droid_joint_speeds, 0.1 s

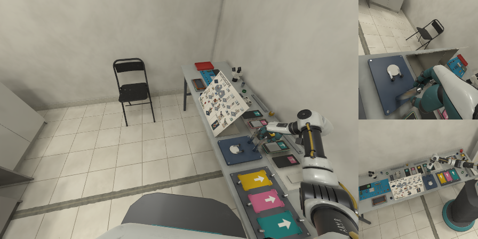R joints 30 37 68 65 -84 -62, 506 -432 166, 0 0 -100, 63 78 -1, 20, tips 15 30 124, 24 65 126, 6 65 125, -10 40 66, -21 39 60. Torso joints 443. Base. Camera 69 2 783, 65 7 -76, 10 -99 0

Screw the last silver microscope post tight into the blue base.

[0.71, -0.21, -1.04, -0.37, -0.54, -1.28, 0.79, 0.000, 0.000, 0.000, 0.000, 0.000, 0.000, 0.000, 0.000, 0.000, 0.000, 0.000, 0.000, 0.000, 0.000, 0.000, 0.000, 0.000, 0.000, 0.00]
